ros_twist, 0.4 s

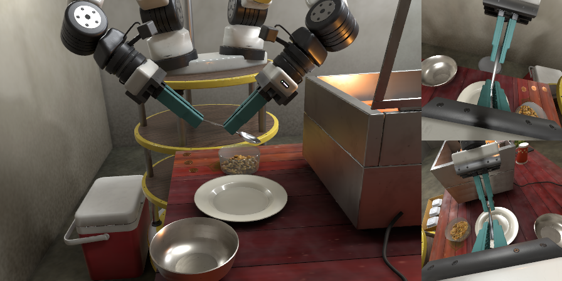R 641 -237 196, 24 68 -69, 94 -35 -1, 10. L 665 -170 177, -25 -67 -70, -94 34 0, 7. Camera 1266 -424 392, -88 31 -35, 35 94 -6

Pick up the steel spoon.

right_twist: {linear: {x: -0.002, y: 0.000, z: 0.001}, angular: {x: 0.00, y: 0.00, z: 0.00}}
right_gripper: {position: 0.000}
left_twist: {linear: {x: -0.001, y: 0.001, z: 0.003}, angular: {x: 0.00, y: 0.00, z: 0.00}}
left_gripper: {position: 0.026}
